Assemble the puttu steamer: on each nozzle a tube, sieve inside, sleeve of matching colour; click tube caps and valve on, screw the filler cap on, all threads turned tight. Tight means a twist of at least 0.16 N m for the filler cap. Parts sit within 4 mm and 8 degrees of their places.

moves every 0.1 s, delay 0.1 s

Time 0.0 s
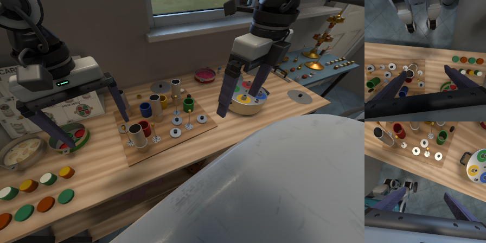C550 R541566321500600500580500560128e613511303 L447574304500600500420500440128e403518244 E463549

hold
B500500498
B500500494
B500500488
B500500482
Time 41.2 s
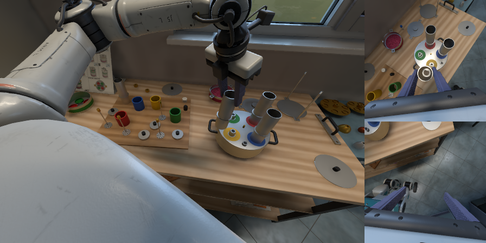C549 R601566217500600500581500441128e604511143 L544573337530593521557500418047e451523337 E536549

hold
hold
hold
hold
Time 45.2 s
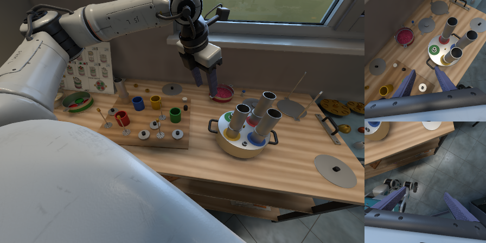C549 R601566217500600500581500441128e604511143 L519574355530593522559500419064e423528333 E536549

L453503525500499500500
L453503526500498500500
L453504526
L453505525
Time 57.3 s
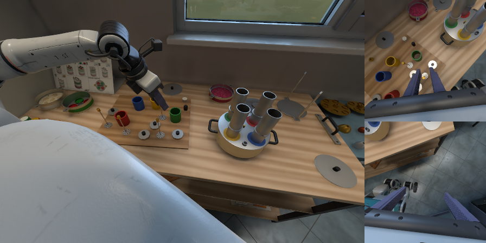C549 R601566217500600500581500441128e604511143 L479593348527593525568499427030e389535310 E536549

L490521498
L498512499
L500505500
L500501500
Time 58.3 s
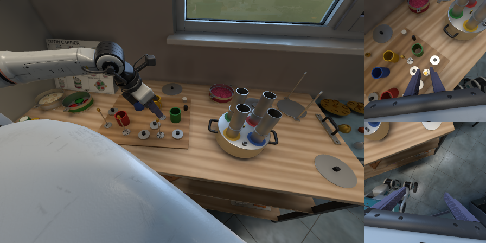C549 R601566217500600500581500441128e604511143 L476602347527593524568500427030e387536308 E536549

L500514500
L500507500
hold
L500500500
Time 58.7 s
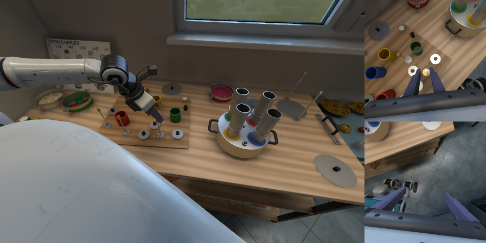C549 R601566217500600500581500441128e604511143 L476607347527593524568500427030e388536308 E536549

L500500500500500500470
hold
hold
hold
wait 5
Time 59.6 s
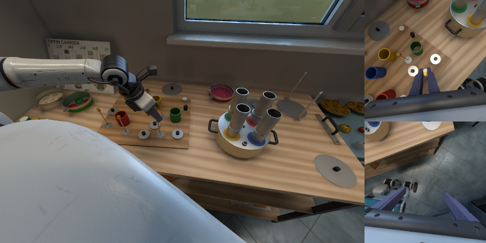C549 R601566217500600500581500441128e604511143 L476607347527593524568500427011e388536308 E536549

hold
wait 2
L500492500
L500481500
L502467500
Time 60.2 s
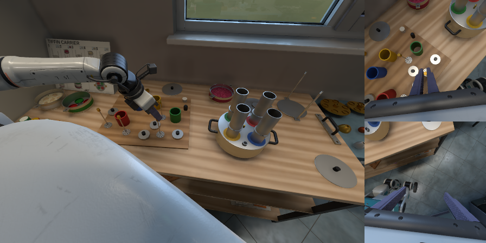C549 R601566217500600500581500441128e604511143 L476604347527593524568500427011e387536307 E536549

L505455500
L512451498
L519452497
L526456496e526490527
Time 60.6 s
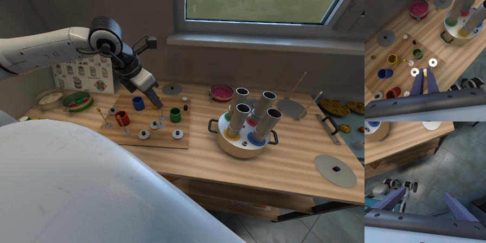C549 R601566217500600500581500441128e604511143 L481583347527593524568500427011e392534313 E536549

L532459495e532484529
L537463494
L540467494
L543471493
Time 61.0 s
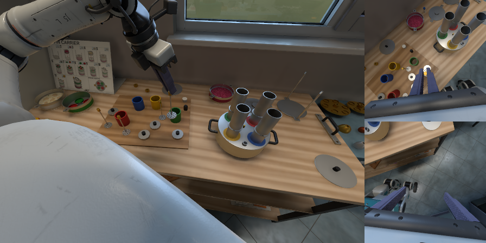C549 R601566217500600500581500441128e604511143 L495568344526593524568500427011e403529323 E536549

L545474493
L547476493
L548478492
L549481492
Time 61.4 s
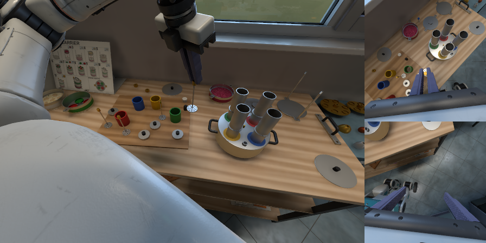C549 R601566217500600500581500441128e604511143 L517555340526594524568500427011e430518334 E536549

L549482492
L550484492
L550486492e549482496
L550487492
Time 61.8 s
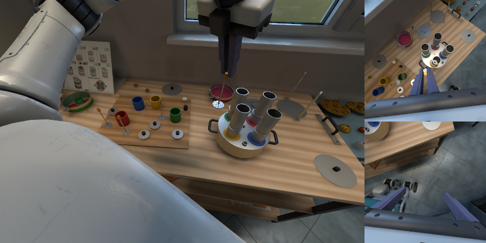C549 R601566217500600500581500441128e604511143 L540549337526594524568500427011e453511334 E536549

L550487492
L546490492
L540492493
L529494496
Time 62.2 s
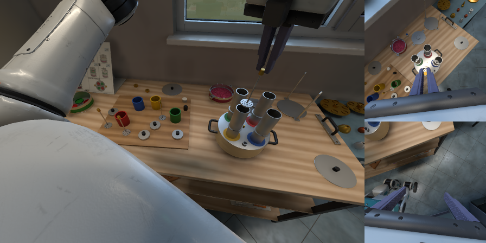C549 R601567217500600500581500441128e604511143 L560544333526594524568500427011e472506329 E536549

L518497498
L508499499
hold
hold
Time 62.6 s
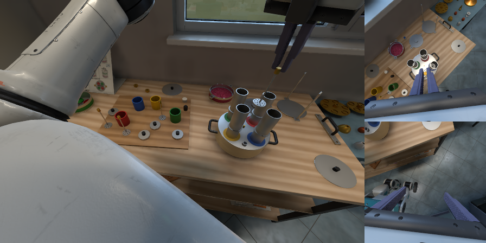C549 R601566217500600500581500441128e604511143 L565543332527593524568500427011e477506327 E536549

hold
hold
L508500498
L518502496
L529506494
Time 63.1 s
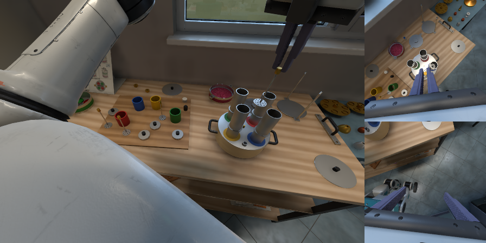C549 R601566217500600500581500441128e604511143 L567543332527593524568499427011e481505325 E536549

L534510494
L526514496501500500500
L514517498
L505516499
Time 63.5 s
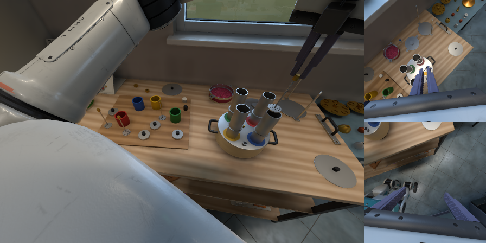C549 R601567217500600500581500441128e604511143 L579548329526594524568500427011e490508321 E536549

L501516499
L500524500
L500532500
L500539501
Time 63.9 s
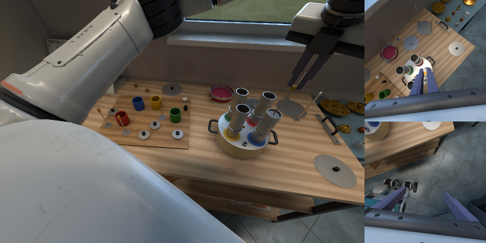C549 R601567217500600500581500441128e604511143 L580558329526593525568500427011e489513323 E536549

L500541500
L499539500
L499533500
L500523500
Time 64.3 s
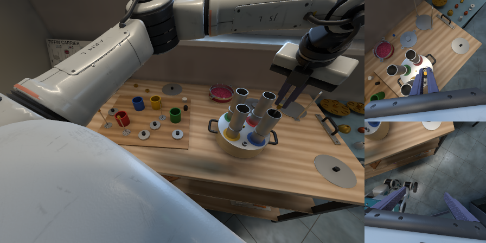C549 R601566217500600500581500441128e604511143 L579575329526593525568500427011e488521326 E536549

L500513499
L500506499
hold
hold
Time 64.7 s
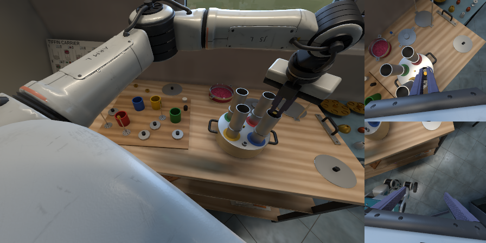C549 R601566217500600500581500441128e604511143 L579581329526593525568500427011e488523327 E536549

hold
L500499500500500500510
L500499500500500500504
L500500500
hold
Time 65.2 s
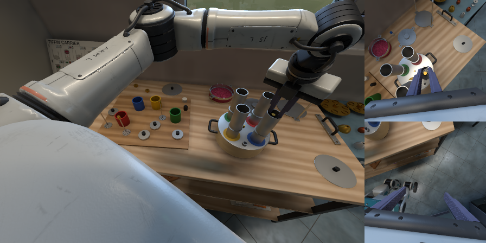C549 R601566217500600500581500441128e604511143 L580580329526593525568500427020e488523327 E536549

hold
hold
L500496500
L499489500
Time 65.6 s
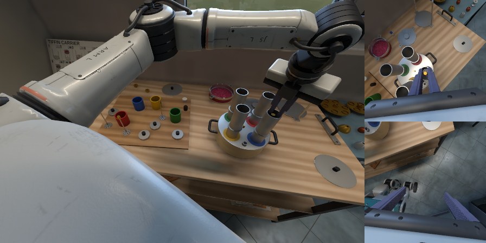C549 R601567217500600500581500441128e604511143 L579580329526593525568500427015e488522327 E536549

L494485503
L484486508
L471489514501499499515
L460494519501499498500
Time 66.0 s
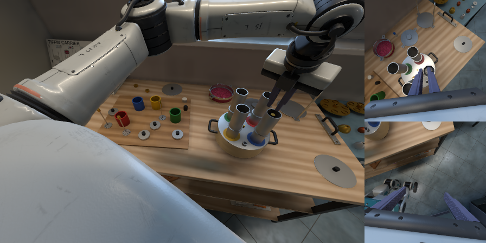C549 R601567217500600500581500441128e604511143 L572574332527593525569500427015e481520330 E536549

L454498521501499498500
L452500522501499499500
L452502522501499500500
L452504522501499500500e449503506
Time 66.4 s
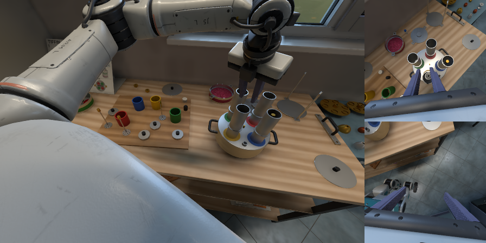C549 R601567217500600500581500441128e604511143 L552574342529592528569500428030e459522337 E536549

L452505522501499499500
L452505522501499499500
L452505522501499499500
L453506521501498499500
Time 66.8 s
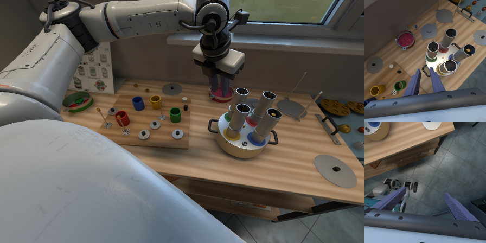C549 R601566217500600500581500441128e604511143 L531576352531590530570499429030e435525336 E536549

L453506521502498499500
L452507522
L452507522501499499500
L453508522501499499500
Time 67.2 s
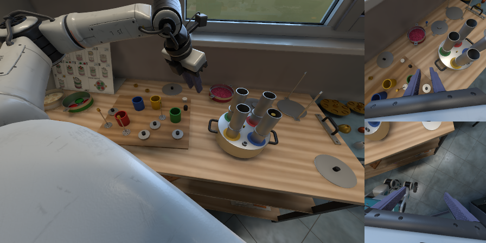C549 R601566217500600500581500441128e604511143 L509579362532589533572499431030e414530330 E536549

L453510522502499499500
L454512522
L455516521501499499500
L456520520501498499500
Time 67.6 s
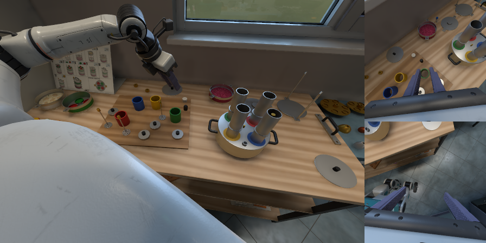C549 R601566217500600500581500441128e604511143 L492583370533588535572500431030e401533322 E536549

L462526516
L473530512501499500500
L484528508
L493521503501500500500
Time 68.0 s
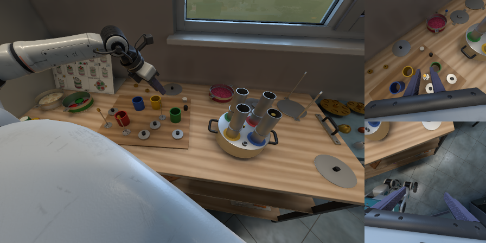C549 R601566217500600500581500441128e604511143 L477596377534587536574500432030e391536312 E536549

L498512500
hold
L500501500
hold
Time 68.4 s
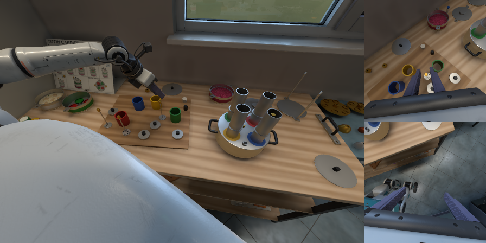C549 R601566217500600500581500441128e604511143 L476599377534587537574500432030e390536311 E536549

hold
hold
L501509500
L501518500
L500519500
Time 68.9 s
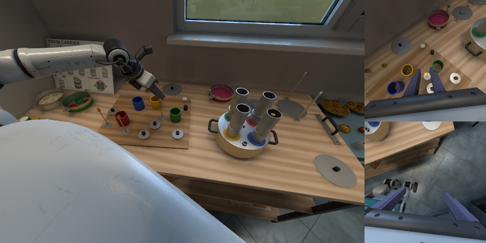C549 R601566217500600500581500441128e604511143 L476603377534587537574500432030e391536312 E536549

L499514500
L500508500
hold
hold
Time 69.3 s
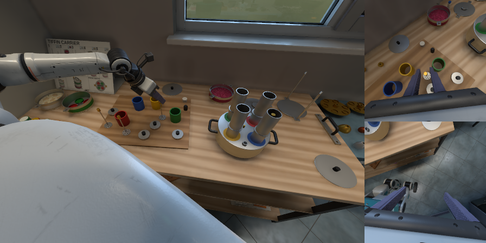C549 R601566217500600500581500441128e604511143 L476607377534587537574500432030e391537312 E536549

L500500500500500500470
hold
hold
hold
hold
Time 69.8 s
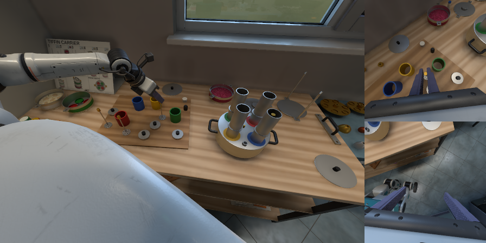C549 R601566217500600500581500441128e604511143 L476607377534587537574500432012e391537312 E536549

hold
L500491500
L500480500
L503466500
L507456499
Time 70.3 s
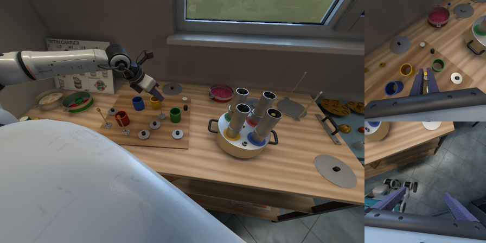C549 R601566217500600500581500441128e604511143 L476601377534587537574500432012e391536312 E536549

L515452497
L523453495e515493515
Re500499500 L530457494500499500500e520489520
L535461493e525487522
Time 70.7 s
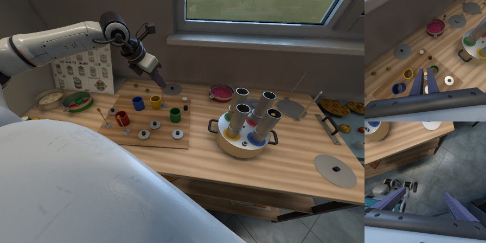C549 R601567217500600500581500441128e604511143 L484581376534587537574500432012e397534318 E536549

L539464492
L542468491
L544472491
L546474491
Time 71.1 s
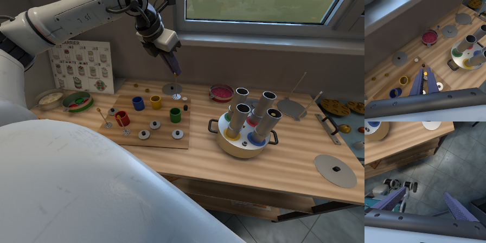C549 R601566217500600500580500441128e604511143 L501565372533587537574500433012e412527328 E536549

L547477490
L548479490
L549480490501499499500e545481510
L549481490e546479506
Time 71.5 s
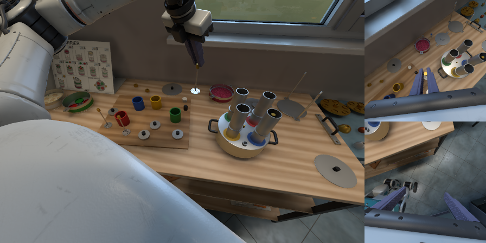C549 R601566217500600500581500441128e604511143 L522555367533587537574500433012e432519335 E536549

L549482490
L550484490500500500500
L550485490
L550486489
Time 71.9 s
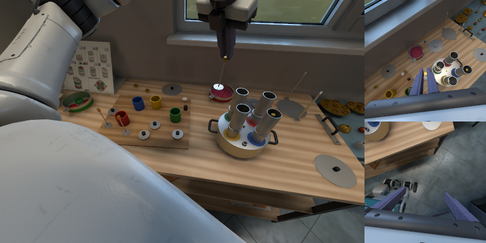C549 R601566217500600500581500441128e604511143 L544548363532587537575500434012e454512334 E536549

L546488490501499499500
L540490492
L529493494
L517496496
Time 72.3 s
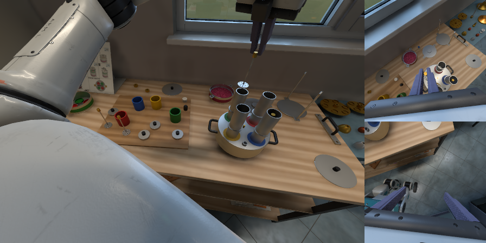C549 R601566217500600500581500441128e604511143 L563543358532587538576500435012e472508330 E536549

L507498499
hold
L500500500
hold
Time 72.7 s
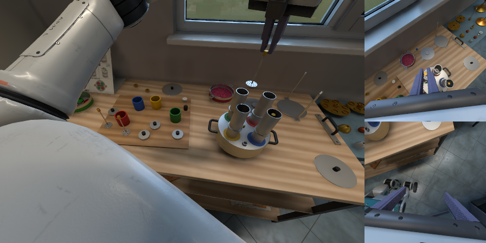C549 R601566217500600500581500441128e604511143 L567542358533587538576500435012e473508329 E536549

hold
L511501498
L523502495
L536506492
L543510491
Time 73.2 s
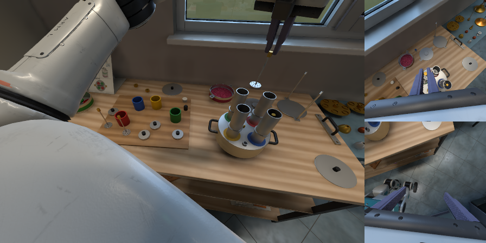C549 R601566217500600500580500441128e604511143 L571543357532587538576500435012e479508327 E536549

L533515493
L518518497
L507517500
L502517500
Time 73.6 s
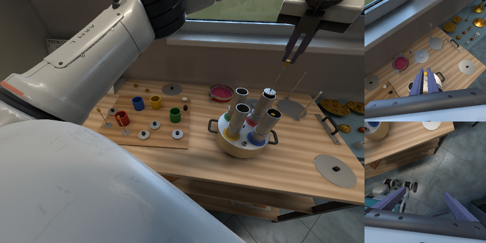C549 R601566217500600500581500441128e604511143 L585550354532587538576500435012e491511321 E536549

L500524500
L500532500
L500539500
L499542500
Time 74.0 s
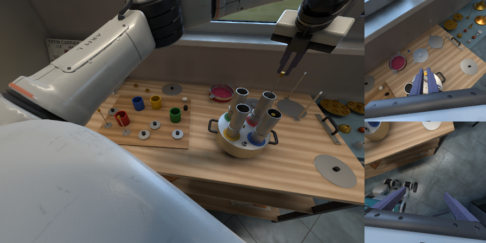C549 R601566217500600500581500441128e604511143 L586562354532587538576500435012e490518325 E536549

L499539499
L500533500
L500523500
L500514500
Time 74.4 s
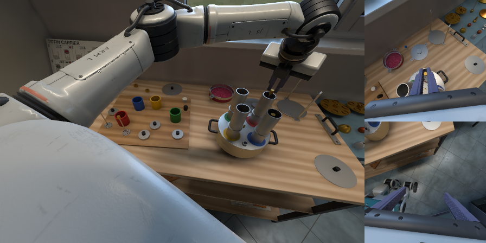C549 R601566217500600500581500441128e604511143 L586576354533587538576500435012e489523327 E536549

L500506500
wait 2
L500500500500500500510
L500500500500500500504
hold
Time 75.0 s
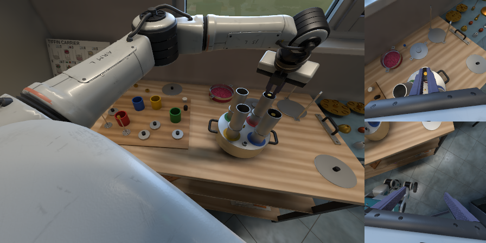C549 R601566217500600500581500441128e604511143 L586580354533587538576500435012e489525327 E536549

hold
L500498500
L500492500
L498487500
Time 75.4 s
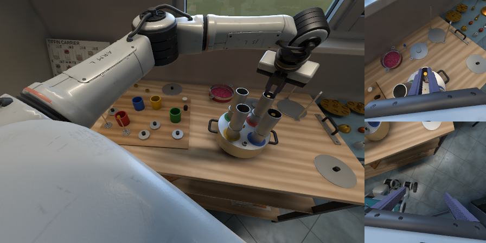C549 R601566217500600500581500441128e604511143 L585580354532587538576500435016e489525327 E536549

L489487499
L477489499499501500514
L462494500
L452498500499502501500
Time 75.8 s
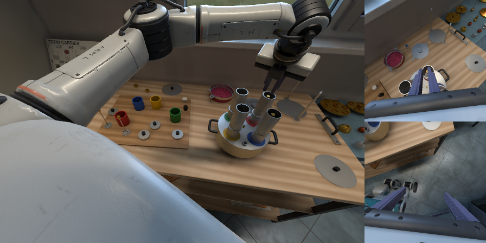C549 R601566217500600500581500441128e604511143 L578575353533587537575500434016e478522331 E536549

L448500500e448496515
L447502499499502501500
L446504499499502501500
L446505500499502501500
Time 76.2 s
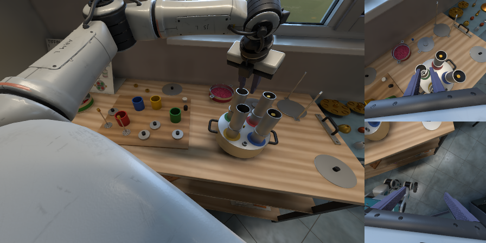C549 R601566217500600500581500441128e604511143 L556575353534587536573500432030e455522337 E536549

L447505500499502501500
L447505499499502502500
L447506499
L447506499499502501500
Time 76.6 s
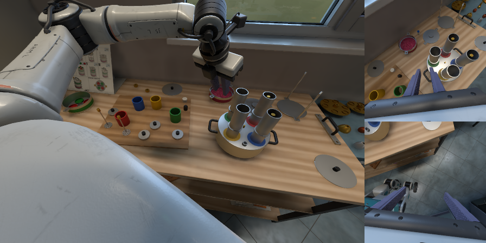C549 R601566217500600500581500441128e604511143 L532577353534587535571500430030e432525336 E536549

L447507499499502501500
L447507500499502501500
L447507499499502502500
L447507499
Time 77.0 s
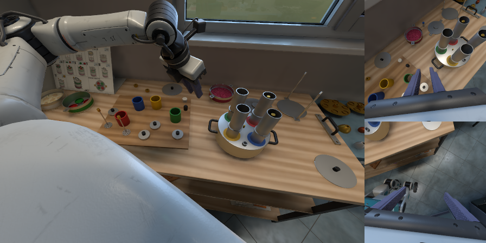C549 R601566217500600500581500441128e604511143 L509580353535588533569500428030e408530326 E536549

L448506499499501501500
L448506500499502501500
L447507500499502501500
L447508499499502501500
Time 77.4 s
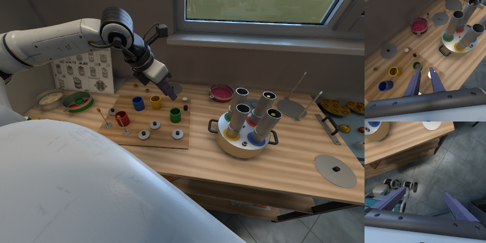C549 R601566217500600500581500441128e604511143 L485582353534588531567500426030e388535309 E536549

Re500500500 L448508499499502501500e471513455
L448507500
L448508500499501501500
L447510499499502502500
